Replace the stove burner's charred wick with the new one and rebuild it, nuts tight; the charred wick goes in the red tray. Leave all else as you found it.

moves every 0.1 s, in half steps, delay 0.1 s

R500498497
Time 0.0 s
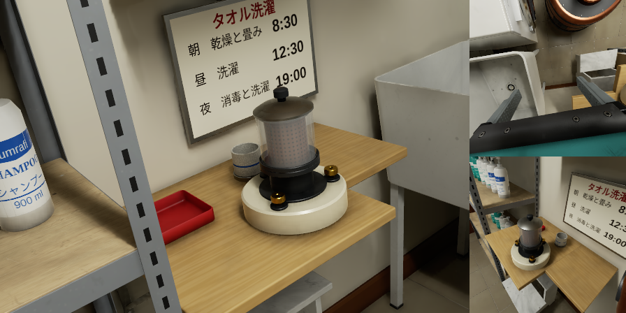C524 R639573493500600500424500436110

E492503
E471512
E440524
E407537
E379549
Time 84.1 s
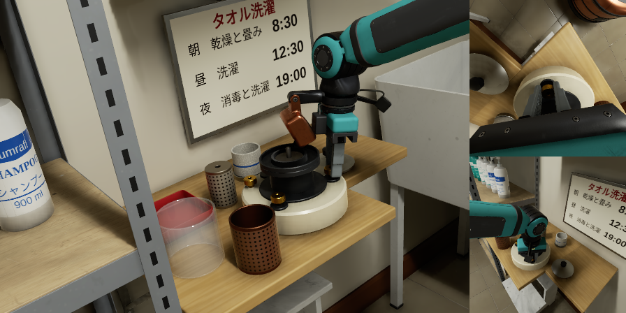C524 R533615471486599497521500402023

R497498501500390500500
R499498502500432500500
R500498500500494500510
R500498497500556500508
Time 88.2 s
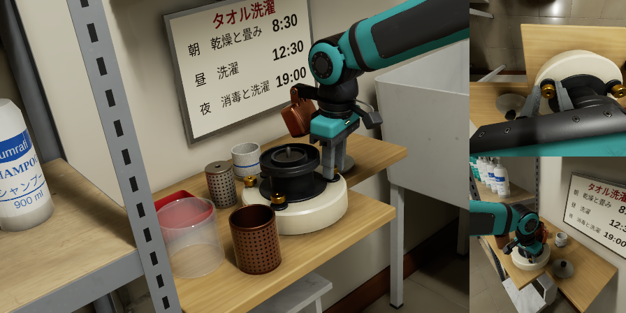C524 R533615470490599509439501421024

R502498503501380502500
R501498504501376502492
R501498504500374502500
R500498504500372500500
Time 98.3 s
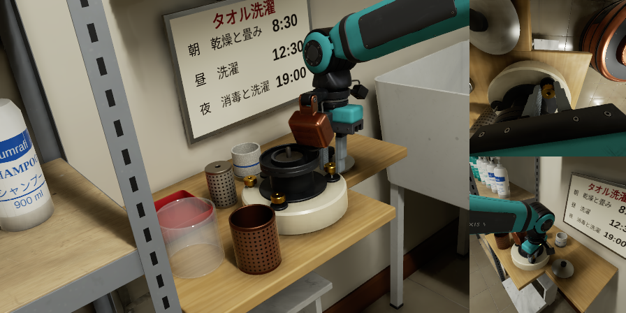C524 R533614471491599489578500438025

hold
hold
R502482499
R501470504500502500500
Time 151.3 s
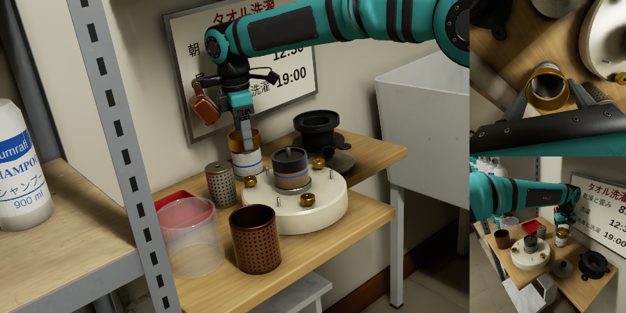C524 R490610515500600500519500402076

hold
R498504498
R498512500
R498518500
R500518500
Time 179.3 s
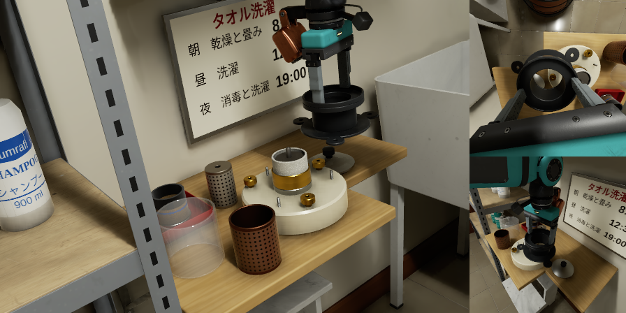C524 R535577478500600500434500425091

R387488452500532500500
R403504462499526501500
R423520472499520502500
R453530482
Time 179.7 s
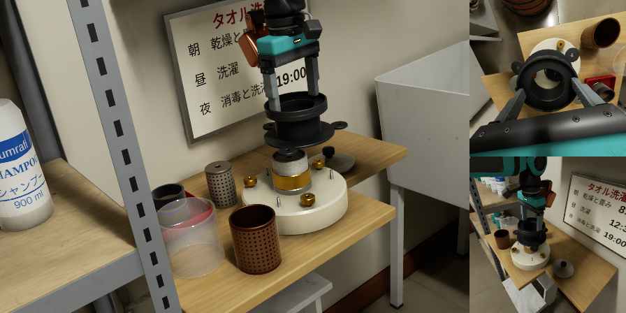C524 R517576470500600500421500438091

R477534490500506500500
R492526497
hold
hold
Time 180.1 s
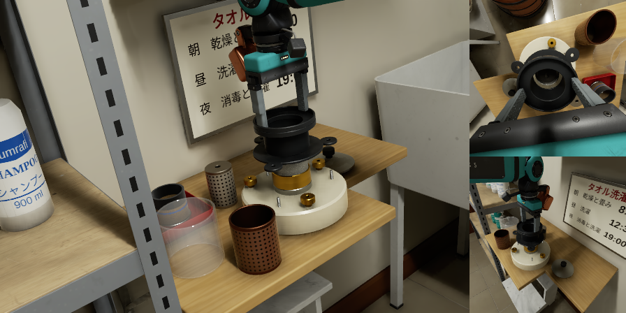C524 R512582468501600500419500442091

R503496500
hold
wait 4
R503506500
R504518501
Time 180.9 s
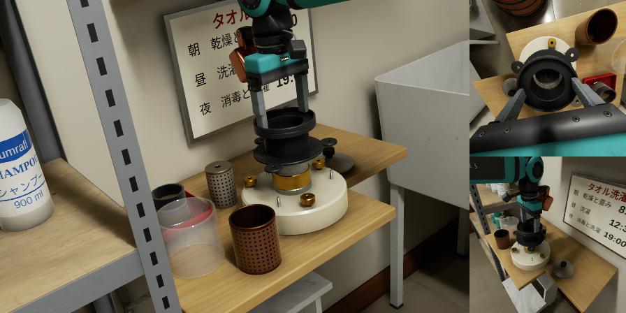C524 R512582469500600500419500441091

R504530501
R503538500
R501548498
R501556498
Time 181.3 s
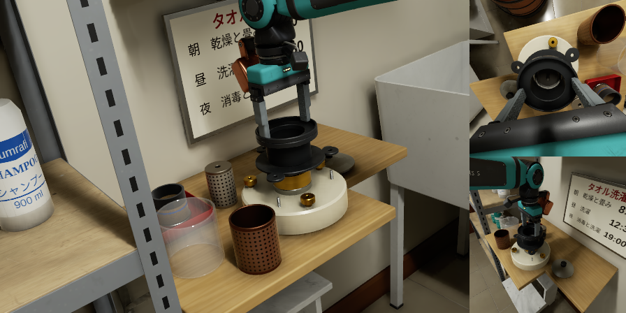C524 R513588469500600500419500441091

R501552498
R503538500
R503528500
R503524500
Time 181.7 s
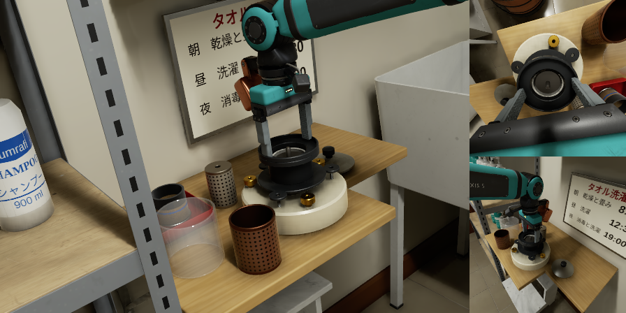C524 R512597469500600500419500441091

R501524498
R501520498
R501512498
hold
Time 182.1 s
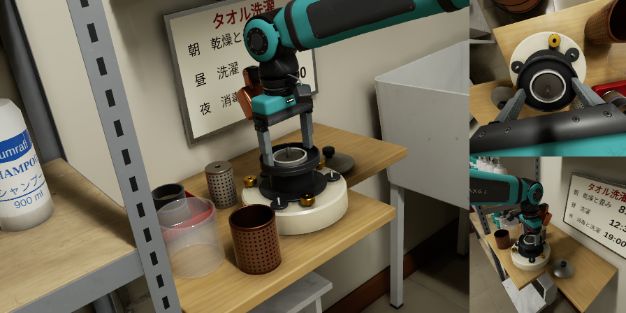C524 R513602469500600500419500441091

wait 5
R501500498500500500490
R501500498500500500490
R501500498500500500490
hold
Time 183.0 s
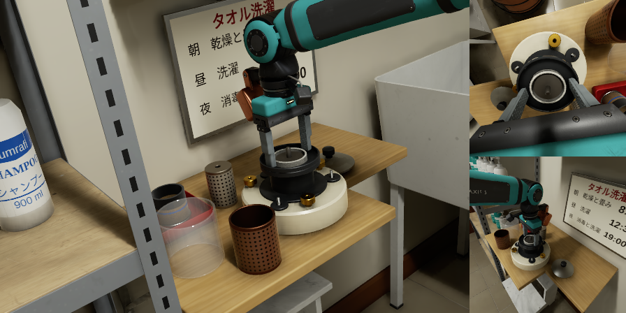C524 R513602469500600500419500441081

R503490500
R503476500
R502458497502496501500
R502442494500488500500
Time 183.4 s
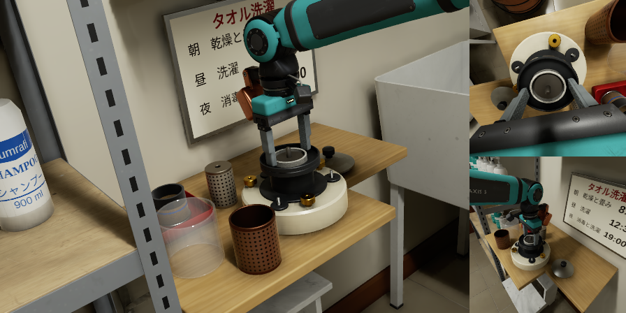C524 R513601469501600500419500441078

R504440488500470500500
R507458480498444499500
R507476472497420497500
R510490467496404496500
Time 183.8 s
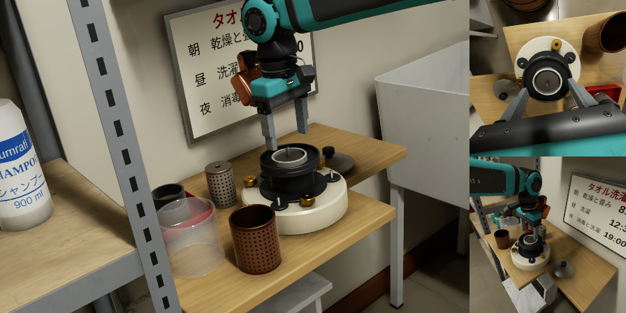C524 R513592467501600500429500429078

R509496465496396495462
R510498465497394495500
R511496466500392494500
R512496467501392494500
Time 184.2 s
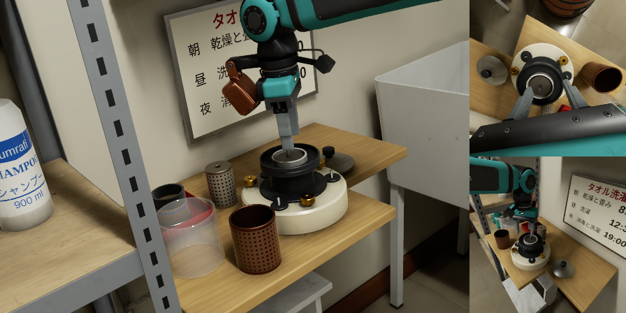C524 R514592462504600499481500402049

R511498466500392496500
R509502467501394496500
R508506467501394496500
R510512467504392496500
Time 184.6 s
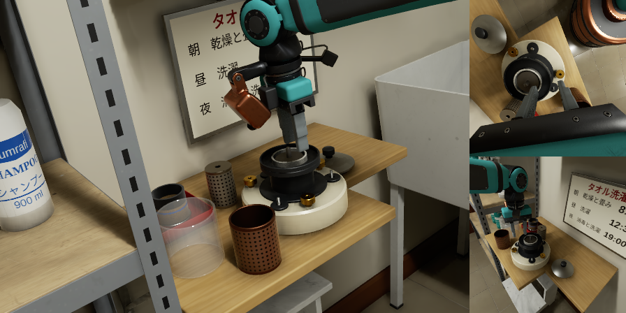C524 R516592456506600503544500410040

R509516467505392496500
R508518466504392496500
R507520468505394496500
R506520468504396498500
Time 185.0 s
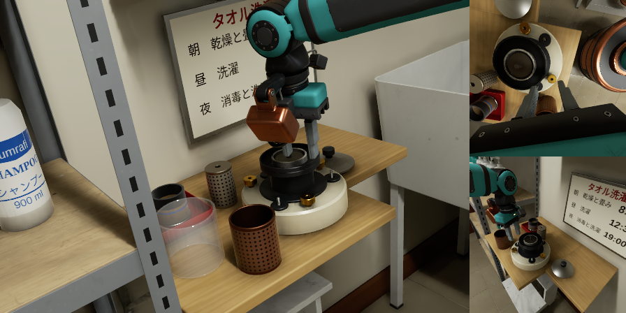C524 R517594450505599510589500455040

R507518469504406501500
R504512475504424501500
R504508484504448500500
R503504492502472500500
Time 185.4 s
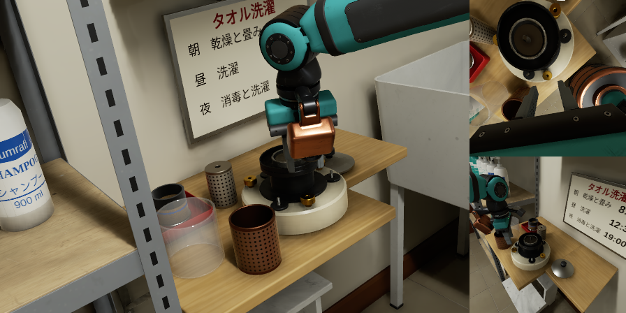C524 R518598445499599513599500511040

hold
hold
hold
R500496498
hold
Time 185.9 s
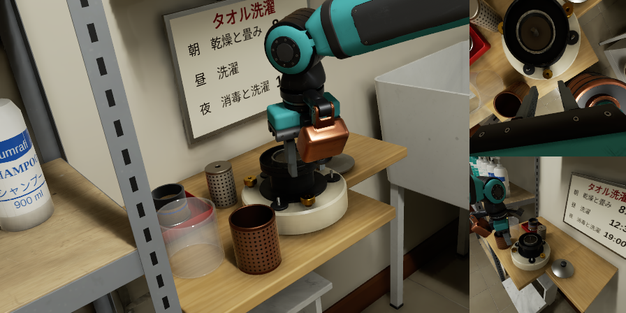C524 R518599444497599514597500523040

hold
R504498501
hold
hold
hold
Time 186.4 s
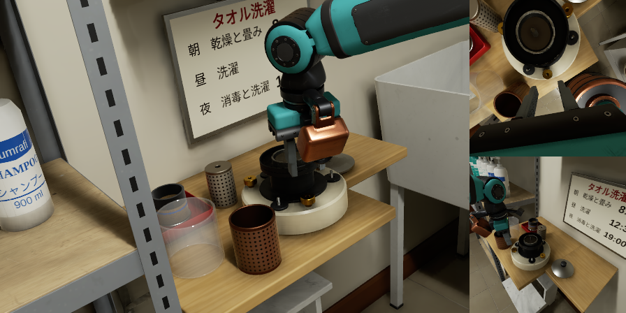C524 R518599445497599514597500523040

R502514500
R503532505
R503556507
R500568508
R500564508
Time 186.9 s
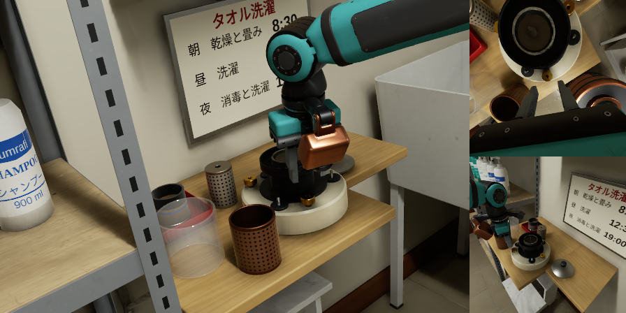C524 R518603445497599514597500523040

R501554506
R501540504
R501530504
R501518502
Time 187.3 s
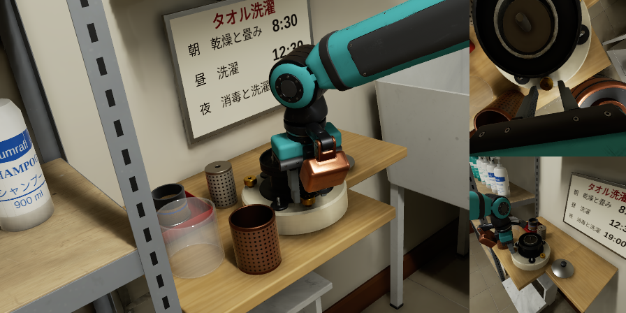C524 R518614447497599514597500523040

hold
hold
R500498498
R500498498500500500473
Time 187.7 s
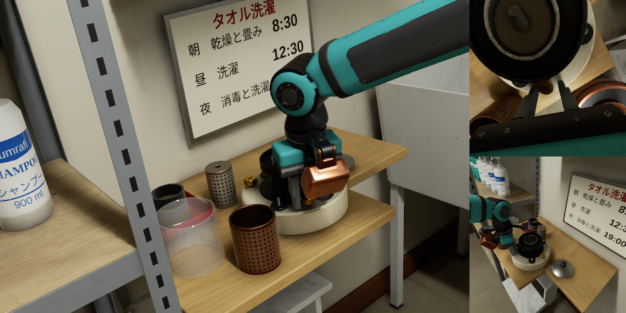C524 R518616447497599514597500523040

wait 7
R502498500
hold
hold
R502482500
